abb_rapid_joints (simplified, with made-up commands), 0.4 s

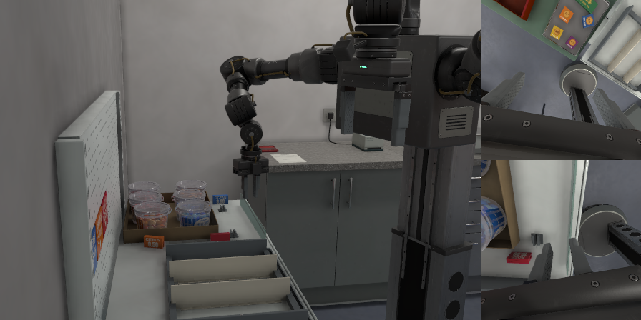R joints 81 67 -118 133 -65 -26 63, 298 -389 128, 0 0 -100, -100 4 0, 28. L joints -39 140 45 100 -76 35 139, 505 382 471, 0 0 -100, 0 -100 0, 110. Torso joints 925. Base. Camera 1077 1001 610, -46 -86 -22, -88 47 1
T_ROB_R: MoveAbsJ [81.1,66.6,-117.6,133.0,-64.6,-26.5,63.3], v10, fine, tool0;
T_ROB_R: g_MoveTo 27.8;
T_ROB_L: MoveAbsJ [-39.4,140.1,44.9,99.8,-76.0,34.7,139.1], v10, fine, tool0;
T_ROB_L: g_MoveTo 110.0;
Set_torso [925.0];
Set_base [0.0,0.0,0.0];

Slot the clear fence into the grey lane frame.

T_ROB_R: MoveAbsJ [75.0,78.4,-118.4,128.6,-55.5,-28.0,56.7], v200, fine, tool0;
T_ROB_L: MoveAbsJ [-39.5,140.2,44.8,99.5,-76.0,34.6,138.9], v10, fine, tool0;
